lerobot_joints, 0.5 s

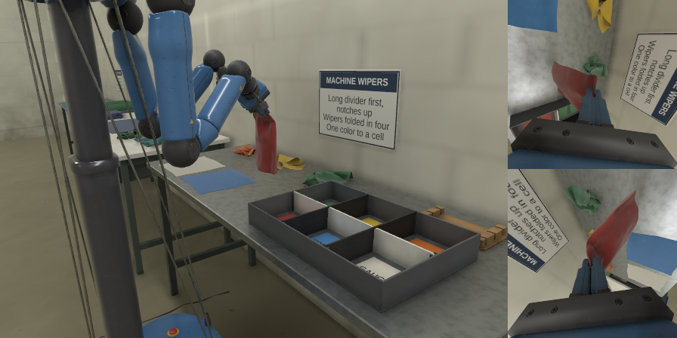R joints -23 -8 139 6 -80 -65, 455 -27 330, 65 40 -64, -74 15 -66, 6. L joints -31 1 137 -15 -102 -76, 461 52 336, 62 -8 -78, 77 -12 63, 3. Torso joints 816. Base. Camera -264 -1117 512, 50 82 -29, 85 -53 -5
{"right_j1.pos": -23.3, "right_j2.pos": -8.5, "right_j3.pos": 138.8, "right_j4.pos": 6.4, "right_j5.pos": -80.5, "right_j6.pos": -65.3, "right_grip.pos": 6, "left_j1.pos": -30.9, "left_j2.pos": 1.2, "left_j3.pos": 137.3, "left_j4.pos": -14.8, "left_j5.pos": -101.7, "left_j6.pos": -75.5, "left_grip.pos": 3, "t1.pos": 815.6, "forward.pos": 0.0, "left.pos": 0.0, "turn_left.pos": 0.0}

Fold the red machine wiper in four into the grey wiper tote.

{"right_j1.pos": -21.9, "right_j2.pos": -6.2, "right_j3.pos": 141.1, "right_j4.pos": 4.9, "right_j5.pos": -88.7, "right_j6.pos": -73.7, "right_grip.pos": 0, "left_j1.pos": -32.7, "left_j2.pos": -1.6, "left_j3.pos": 139.1, "left_j4.pos": -13.8, "left_j5.pos": -97.3, "left_j6.pos": -67.6, "left_grip.pos": 0, "t1.pos": 815.6, "forward.pos": 0.0, "left.pos": 0.0, "turn_left.pos": 0.0}
